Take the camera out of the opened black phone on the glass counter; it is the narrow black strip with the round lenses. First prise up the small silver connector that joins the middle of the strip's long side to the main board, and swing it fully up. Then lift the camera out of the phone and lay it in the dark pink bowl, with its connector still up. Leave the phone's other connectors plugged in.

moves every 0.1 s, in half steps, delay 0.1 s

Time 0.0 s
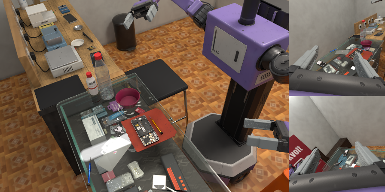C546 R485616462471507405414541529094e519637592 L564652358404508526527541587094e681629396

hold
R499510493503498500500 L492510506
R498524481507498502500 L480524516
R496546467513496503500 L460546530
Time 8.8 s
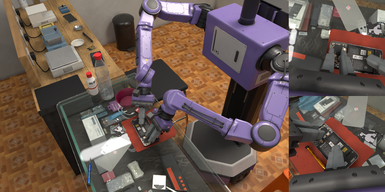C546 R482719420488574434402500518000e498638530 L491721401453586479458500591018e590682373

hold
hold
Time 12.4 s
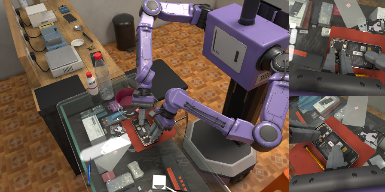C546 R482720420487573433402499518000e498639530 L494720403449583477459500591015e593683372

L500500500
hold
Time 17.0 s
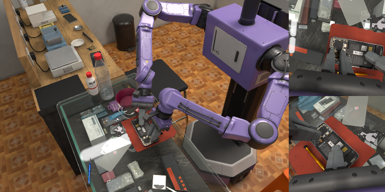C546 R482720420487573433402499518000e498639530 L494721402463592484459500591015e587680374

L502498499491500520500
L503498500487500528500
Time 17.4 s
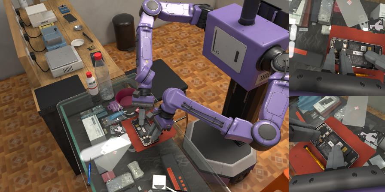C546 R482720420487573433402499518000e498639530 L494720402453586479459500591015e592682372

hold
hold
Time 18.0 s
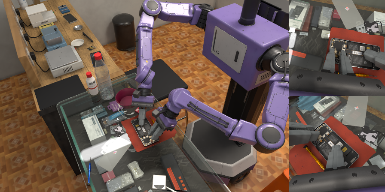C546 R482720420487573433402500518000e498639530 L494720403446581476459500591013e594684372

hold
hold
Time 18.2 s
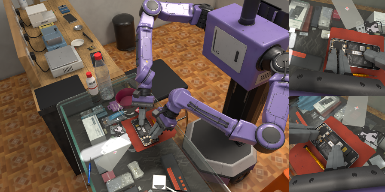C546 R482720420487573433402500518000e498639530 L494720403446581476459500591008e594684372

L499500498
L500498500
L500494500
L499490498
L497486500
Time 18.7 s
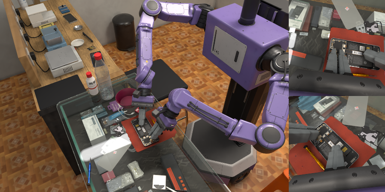C546 R482720420487573433402500518000e498639530 L494720403446581476459500591008e594683372

L497480500
L497472500
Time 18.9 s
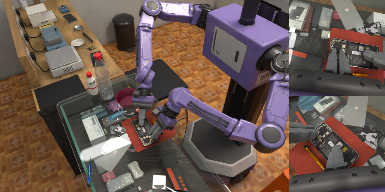C546 R482720420487573433402499518000e498639530 L494718403446581476459500591008e594682372

L497466500
L497474500
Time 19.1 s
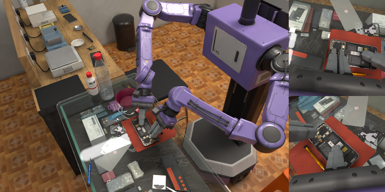C546 R482720420487573433402500518000e498639530 L494716403446581476459500591008e593681371

hold
hold
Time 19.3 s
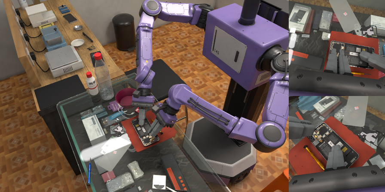C546 R482720420487573433402500518000e498639530 L494713403446581476459500591008e593680371

L499500498
hold
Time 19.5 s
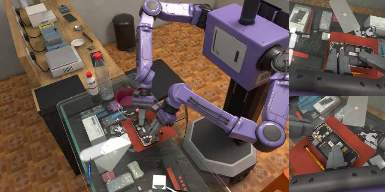C546 R482720420487573433402500518000e498639530 L494713403446581476459500591008e593680371

hold
R503492513 L500496500
R506476526 L500494500
R509456552502504499500 L498488501
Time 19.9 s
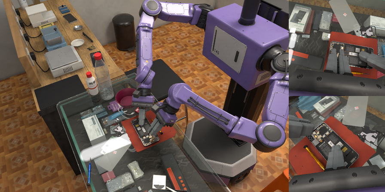C546 R483720421488574434402500518000e498638532 L494713403446581476459499591008e593680371

R512444575500506500500 L497484505
R512438598498510501500 L493472516
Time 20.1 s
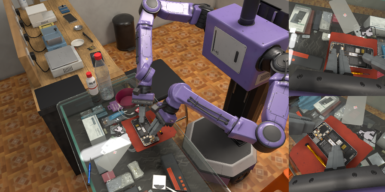C546 R483716425487574434402500519000e498634537 L494712403446581476459499591008e592679371

R512438611497514503500 L483464529500502500500
R513442618496518501500 L471460549500508500500
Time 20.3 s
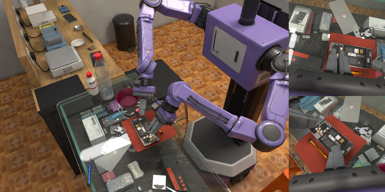C546 R484712431485574434402499521000e499632542 L493711403446581476459499591008e592679371

R511446622496520501514 L462462564498512501500
R508448622497520500510 L457472574500516503500
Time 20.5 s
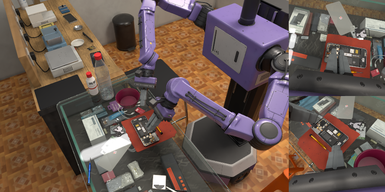C546 R485706443481572434404499527000e503628558 L490706408446581477461500592008e586676374

R503450621498518501525 L456480579498518504500e449502539
R501452622498518501500 L454490580500520503500
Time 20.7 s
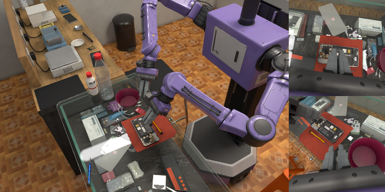C546 R485701454476571434406499533010e507628569 L487704414444581480465500594008e581675377

R501456625498518501527 L454492583498520504500
R499460627496520501500 L454492583501520504500
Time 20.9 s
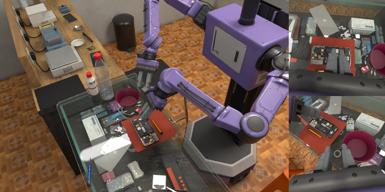C546 R485697464473571435407499538043e512631581 L483703421443580483471500596008e577676381

R497464623496520501518e584638636 L455492585499520506500
R492466624496518501500e591698616 L454494583501518504500
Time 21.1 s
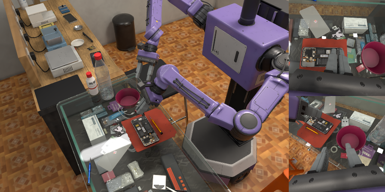C546 R485694475468570435410499543060e520640594 L479702428441579486476500597008e573676385

R486466627498518501518e603720589 L454498583498518504500
R482468630497518500500e611708552 L451504583500518503500
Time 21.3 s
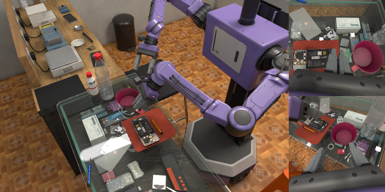C546 R484691485465568436412499548078e528659603 L475702435439579489481499598008e569676389

R479472630498520501512 L453510582498520504500
R477476618498518501500 L453512582501520504500
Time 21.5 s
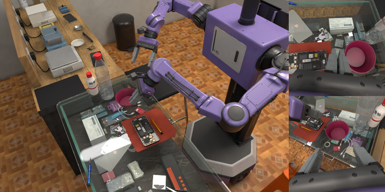C546 R483688496462567437414500552093e537675606 L471702442439578492486500599008e566676394

R476478604500516500500 L454516580499518506500
R478482584500514500500 L461520570501514504500
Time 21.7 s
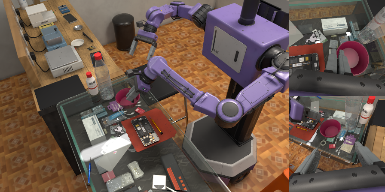C546 R481686505458566438417499556094e545683606 L467704449437578495492500600008e563676399

R483488565 L468526556
R490494539500506500500 L479528538
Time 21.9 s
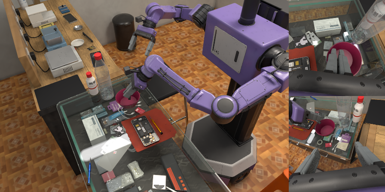C546 R479684512456566440419500559094e548686606 L463705455436577497496500600008e561677404

L486524524
R498498504 L493516513
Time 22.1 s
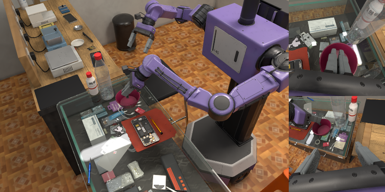C546 R478684515455566440420500560094e549686606 L462707457436577498497500600008e560678405

L497508505
hold
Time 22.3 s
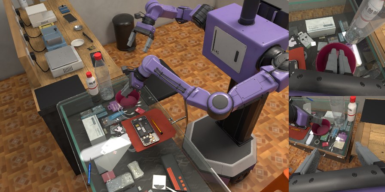C546 R478684516455566441420500561094e550686606 L461709459436577498497500600008e560678407

hold
hold
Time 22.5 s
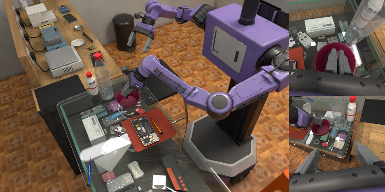C546 R478684516455566441420500561094e550686606 L461709459436577498497500600008e560678407

hold
hold
L500498500
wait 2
L501502502
L503506500
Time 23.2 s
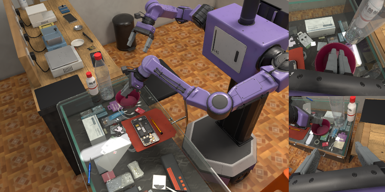C546 R478684516455566441420500561094e550686606 L461709459436577498497500600008e560678407

L503510500
L502514499
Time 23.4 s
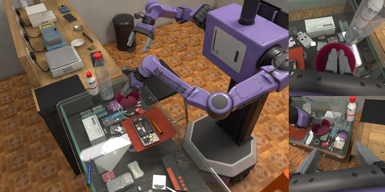C546 R478684516455566441420500561094e550686606 L461709459436577498497500600008e560678407

L500514500e504516505
L500514500e504516505
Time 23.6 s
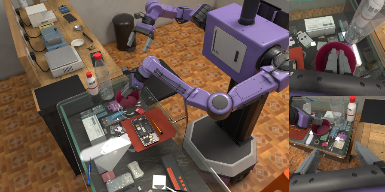C546 R478684516455566441420500561094e550686606 L461710459436577498497500600008e560679407

L500514500e503512503
L502514499
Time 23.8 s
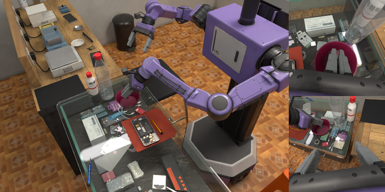C546 R478684516455566441420500561094e550686606 L461712459436577498497500600008e560681408

L502516499
L502516499
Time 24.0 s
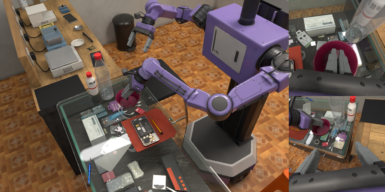C546 R478684516455566441420500561094e550686606 L461713459436577498497500600008e560681408

L499516498
L499516498
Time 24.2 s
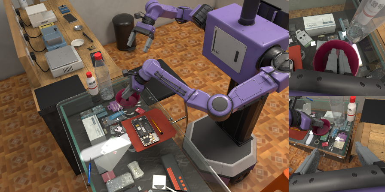C546 R478684516455566441420500561094e550686606 L461714459436577498497500600008e561682408

L500516500
L500516500
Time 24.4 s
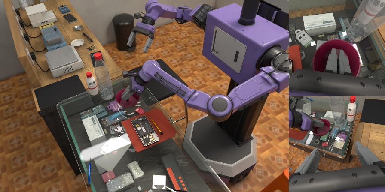C546 R478684516455566441420500561094e550686606 L461716459436577498497500600008e561683408

L502514499
L502514499
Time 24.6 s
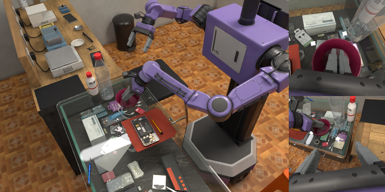C546 R478684516455566441420500561094e550686606 L461717459436577498497500600008e561683408

L500514500
L500514500
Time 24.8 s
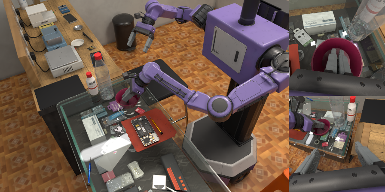C546 R478684516455566441420500561094e550686606 L461718459436577498497500600008e561684408

L500514500
L502512499
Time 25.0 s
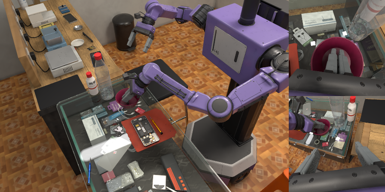C546 R478684516455566441420500561094e550686606 L461719459436577498497500600008e561684408

L502512499
L500500500
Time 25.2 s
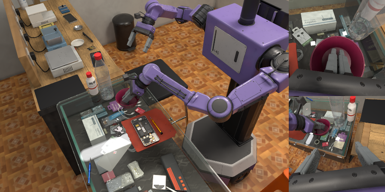C546 R478684516455566441420500561094e550686606 L461720459436577498497500600008e561685408

hold
hold
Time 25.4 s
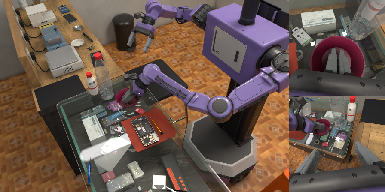C546 R478684516455566441420500561094e550686606 L461720459436576498497500600008e562685408

hold
hold
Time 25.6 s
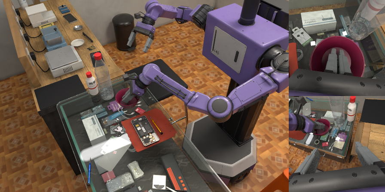C546 R478684516455566441420500561094e550686606 L461720459436577498497500600008e561684408

hold
L500500500500500500514
L500500500500500500510
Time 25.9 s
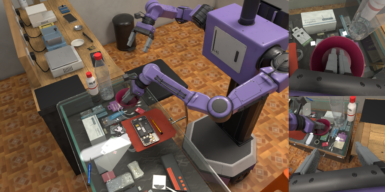C546 R478684516455566441420500561094e550686606 L461720459436577498497500600009e561684408

hold
hold
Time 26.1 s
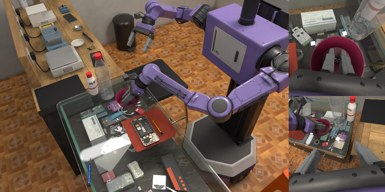C546 R478684516455566441420500561094e550686606 L461720459436577498497500600018e561684408

L502498499
L502490499
L504476499500500500504
L513442503
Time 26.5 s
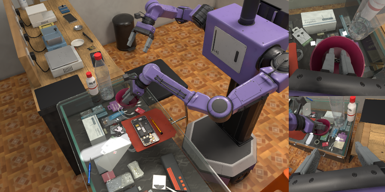C546 R478684516455566441420500561094e550686606 L461720459436577498497500600019e561684408

L525406503500500500534
L545384505
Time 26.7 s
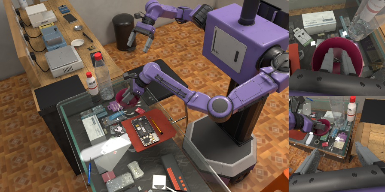C546 R478684516455566441420500561094e550686606 L462717459436577498497500600022e561683407

L568382504500500500538
L589394502
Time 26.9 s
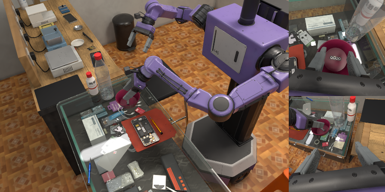C546 R478684516455566441420500561094e550686606 L464707459436577498497500600056e561678404

L600408499499500498508e517456448
L593430497
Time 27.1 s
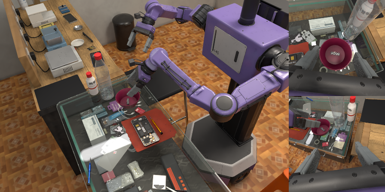C546 R478684516455566441420500561094e550686606 L471698460435576498497500600090e561673400

L579450496
L550472495
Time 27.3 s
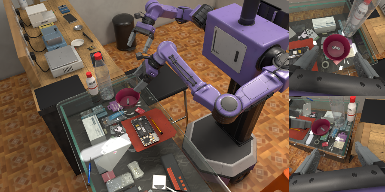C546 R478684516455566441420500561094e550687606 L481690460436576498497500600094e564669394

hold
hold
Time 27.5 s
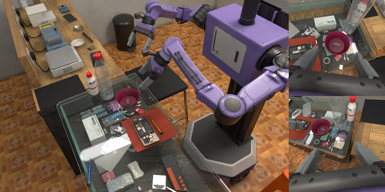C546 R478684516455566441420500561094e550687606 L485688459436577498497500600094e565668393

L501500502
hold
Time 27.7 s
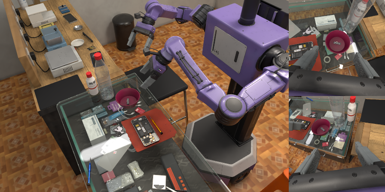C546 R478684516455566441420500561094e549686606 L486688459436577498497500600094e564668393

hold
hold
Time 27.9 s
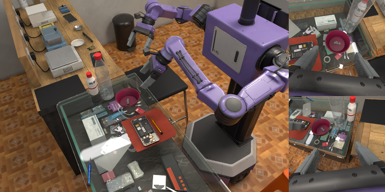C546 R478684516455566441420500561094e549686606 L486688459436577498497500600094e564668393

hold
hold
